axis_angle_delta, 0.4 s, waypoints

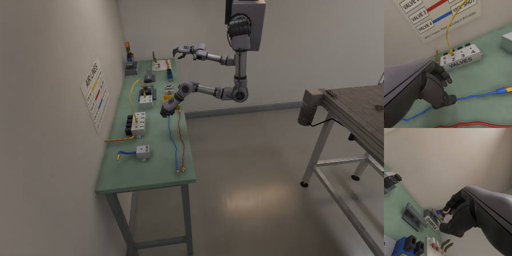R 520 -332 230, 67 -33 -67, 75 24 62, 30, tips 15 25 125, 22 69 126, 5 70 126, -11 40 66, -27 37 59. L 439 332 102, 13 -14 -98, -86 -50 -4, 30, tips 15 -25 125, 22 -69 125, 5 -70 125, -11 -40 66, -27 -38 59. Base. Camera 73 1496 904, 15 -78 -60, -99 -16 -4

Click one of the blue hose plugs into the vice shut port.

right position: 0.0 0.1 0.0; rotation: -0.49 0.02 -0.87 0.3; gripper: 3.0; thumb: 0.0 0.0 0.0; index: 0.0 0.0 0.0; ring: 0.0 0.0 0.0; little: 0.0 0.0 0.0
left position: 0.0 0.1 0.0; rotation: -0.55 -0.81 -0.22 0.2; gripper: 3.0; thumb: 0.0 0.0 0.0; index: 0.0 0.0 0.0; middle: 0.0 0.0 0.0; ring: 0.0 0.0 0.0; little: 0.0 0.0 0.0
base: -0.1 -2.8 -6.0
